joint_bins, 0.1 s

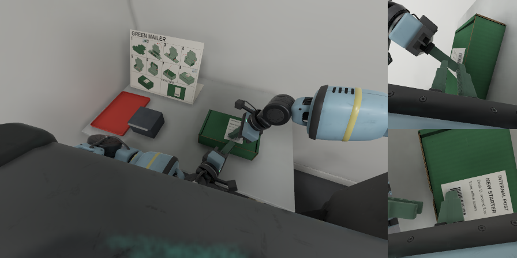R joints 116 27 -119 99 101 -39 -22, 486 -48 86, 5 43 -90, 100 -9 1, 0. L joints 62 23 -97 117 -43 -72 1, 423 -43 102, 90 -42 -14, -14 2 -99, 18. Torso joints 458. Base. Head 16 55. Camera 150 20 564, 55 16 -82, 28 -96 0

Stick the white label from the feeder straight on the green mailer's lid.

128 128 128 128 128 128 128 1 128 128 128 128 128 128 128 42 128 128 128 128 128 128
